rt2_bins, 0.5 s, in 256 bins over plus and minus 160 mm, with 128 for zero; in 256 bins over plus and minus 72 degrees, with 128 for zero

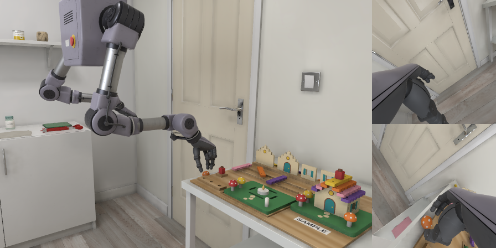R 355 -279 837, 1 -28 -96, 97 24 -6, 41, tips 15 19 124, 23 74 125, 5 74 125, -11 40 66, -27 38 60. L 329 387 892, 0 1 -100, -100 0 0, 96, tips 15 12 123, 26 -105 124, 5 -106 125, -16 -106 122, -40 -102 103. Base. Camera -386 -1149 1237, 58 79 -18, 81 -59 1

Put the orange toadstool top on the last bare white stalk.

0 128 127 114 128 128 128 146 128 128 128 128 128 128 128 128 128 128 128 128 128 128 128 128 128 128 128 128 128 0 128 128 128 128 128 128 128 128 128 128 128 128 128 128 128 128 128 128
